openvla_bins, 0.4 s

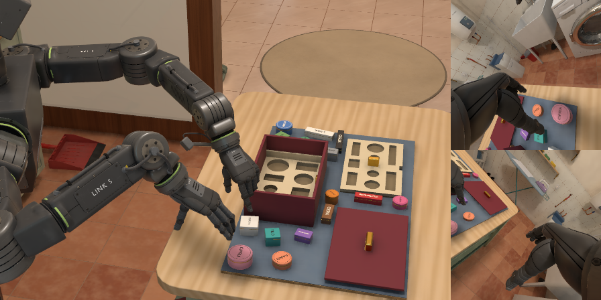R -41 146 1410, 1 84 54, 99 5 -10, 81, tips 13 -10 103, 18 89 104, 3 90 105, -11 90 102, -24 88 86. L 31 106 1649, 9 81 59, -57 -44 69, 49, tips 13 4 105, 13 -78 107, 5 -37 62, -8 -34 56, -18 -32 50. Base. Camera 1180, -2 -84 -54

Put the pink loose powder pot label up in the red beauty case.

128 128 128 128 128 128 255 128 128 128 128 128 128 128 128 128 128 128 128 128 128 128 129 179 161 134 134 118 127 128 129 127 128 126 127 128 128 128 128 128 128 128 128 128 128 128 128
